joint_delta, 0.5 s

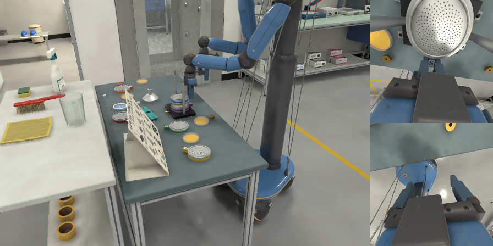R joints 9 -21 126 0 -105 -9, 300 -250 133, 1 0 -100, 1 -100 0, 93. L joints -37 19 74 0 -93 38, 457 -70 89, 0 0 -100, 1 -100 0, 17. Torso joints 779. Base. Camera 1031 1500 822, -28 -83 -48, -94 33 -2

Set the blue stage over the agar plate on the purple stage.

R500499500500500500500 L499498472498538501483 B500500500
